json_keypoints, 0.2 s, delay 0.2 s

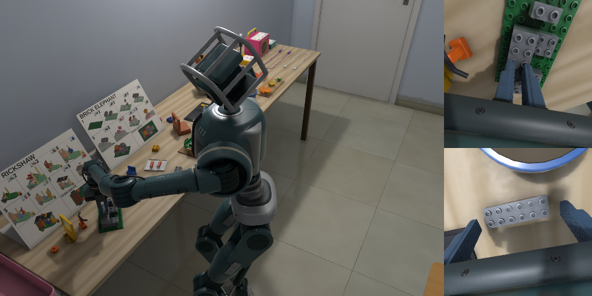R -4 -833 44, -11 -23 -97, -89 45 0, 110. L 530 38 63, 0 2 -100, -96 -27 0, 11. Base. Camera 36 1194 1194, 1 -81 -59, -100 0 -2
{"right": {"points": [9.9, -805.1, 159.8, 54.4, -862.2, 44.2, -61.5, -803.4, 43.6]}, "left": {"points": [530.5, 35.4, 182.7, 515.2, 33.6, 62.7, 545.5, 42.0, 62.8]}, "base": [0.0, 0.0, 0.000]}

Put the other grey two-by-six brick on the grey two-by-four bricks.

{"right": {"points": [11.1, -805.2, 159.9, 55.4, -862.3, 44.1, -60.5, -803.5, 43.8]}, "left": {"points": [530.4, 35.2, 159.0, 514.2, 33.7, 39.0, 544.7, 42.1, 39.0]}, "base": [0.0, -0.1, 0.000]}
